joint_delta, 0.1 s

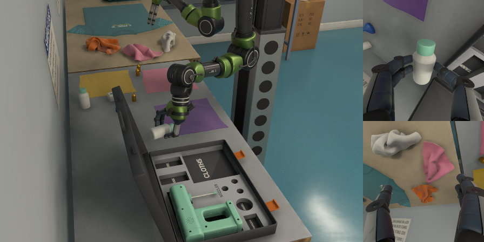R joints 48 -12 133 -38 -81 -120, 278 -549 243, 18 -29 -94, 36 91 -21, 126, tips 0 -75 146, 12 74 147, -12 74 147. L joints 32 -14 116 -11 -88 -94, 389 356 103, 39 -33 -86, -31 83 -46, 37, tips 0 27 145, 12 -27 146, -12 -27 146. Torso joints 726. Base. Camera 563 1454 884, -18 -81 -56, -98 22 0

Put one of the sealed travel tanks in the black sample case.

L503501509421552428485t500479493i500518494m500517494
